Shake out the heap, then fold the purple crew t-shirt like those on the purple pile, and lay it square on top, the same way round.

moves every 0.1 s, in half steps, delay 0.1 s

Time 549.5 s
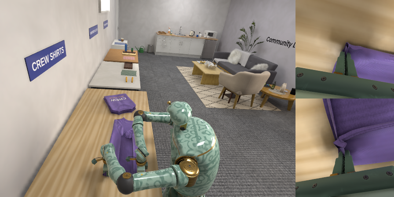C528 R508750441500600500494500600003e502675510 L457750442500600501494499600003e491681378

hold
hold
hold
R500484507 L501484504
R501468512 L500468510497500500500
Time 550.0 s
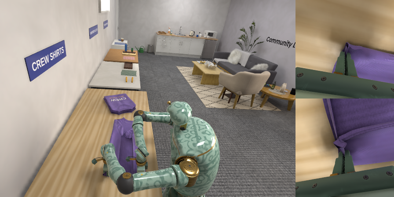C528 R508750441500600500494500600003e502675510 L457750442500600501494499600003e491681378

R502458516501500502500 L499456513
R503456518 L499456516
R500454527500500500500 L498454524497498502500
R498452538497500500500 L497452534495500506500
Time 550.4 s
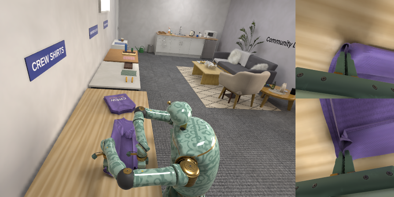C528 R508741444499600500494500600003e502669513 L457741445500600500494500600003e491677381

R498450546496500498500 L498450541495500506500
R499450547496500498500 L498448541496500508500
R500450544497500500500 L498450541496500508500
R500452544497500500500 L498450541494500509500
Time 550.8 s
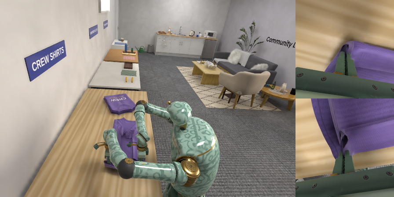C528 R507730454500600497494503600003e504662525 L456731453495600496493504600003e490669389

R498450546496500498500 L498450541493500507500
R498450546494500499500e519484560 L498450541495500506500
R498450546 L498450541496502508500
R499454540497500500500 L500452537496502508500
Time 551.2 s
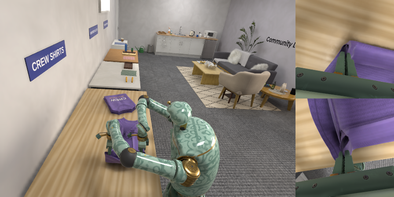C528 R507720463500600493494507600003e508657537 L456720462490599492493507599003e491662399

R500472524 L499468523496500505500
R501490509
hold
hold
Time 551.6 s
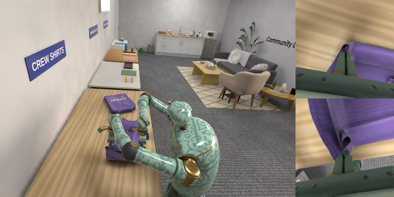C528 R507715468500600492494508599003e511654544 L455715466487599490493509599003e493658406

hold
hold
hold
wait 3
B501493500
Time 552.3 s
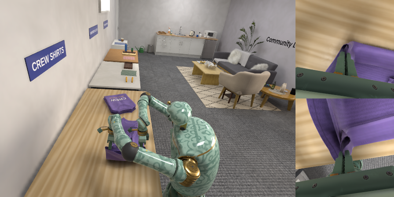C528 R507715468500600492494508599003e511654544 L455715466487599490493509599003e493659405

B503480500
B505465500
R500500507497500500500 B507453500
B508445500
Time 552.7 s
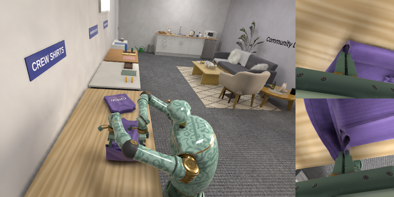C528 R506715475500600493494507600003e510654551 L455715473487599490493509599003e492659413

R501498502 B509441500
B509442500
B508448500
B506458499
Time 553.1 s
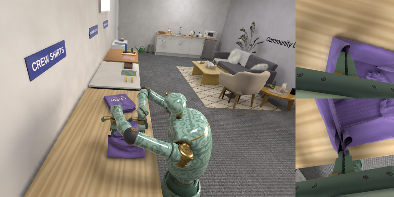C528 R505715500501600491494509599003e509654576 L454715499487599490493509599003e491659437

L502498496 B504471499
B502486500
hold
hold
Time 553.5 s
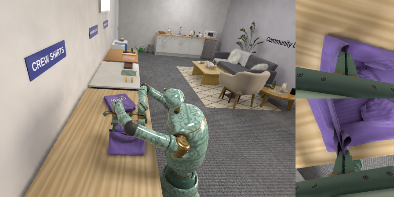C528 R505715514501600491494509599003e509654590 L453715512487599490493510599003e491659451

hold
hold
hold
hold
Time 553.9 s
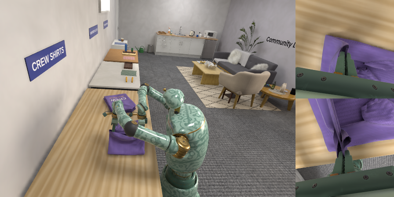C528 R504715513501600492494509599003e509654589 L453715512487599490493509599003e491659451

hold
hold
hold
hold
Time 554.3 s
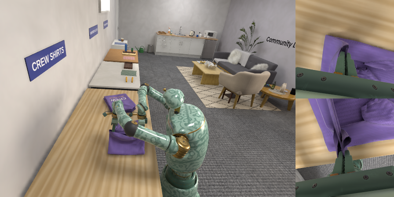C528 R504715513501600492494509599003e509654589 L453715512487599490493509599003e491659451

hold
hold
hold
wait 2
B500498500
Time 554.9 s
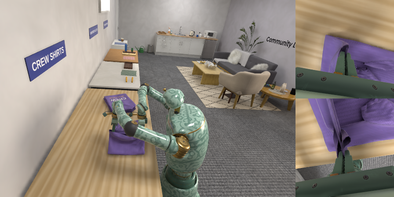C528 R504715513501600492494509599003e509654589 L453715512487599490493509599003e491659451

B502489500
B504474500
B506459500
B508449500
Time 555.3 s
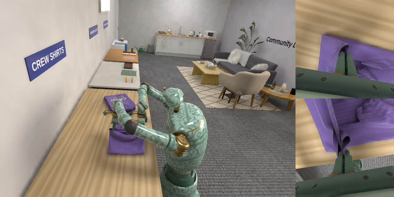C528 R504715520501600492494508599003e508654594 L453715518487599491493509599003e490659455

B509443500
B509442501
B508445501
B507453500
